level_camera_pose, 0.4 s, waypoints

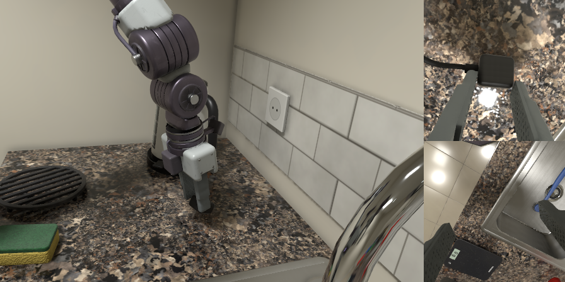R -190 106 -6, 0 100 0, 45 0 89, 104. L -4 362 563, 18 98 12, 58 0 -81, 39. Camera 409, 3 38 92, 100 -7 0
R452527249500600500545500589104 L499591391518598512558500419039

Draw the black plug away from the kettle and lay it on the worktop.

R453527249500600500545500589104 L498591384504600504534502406024
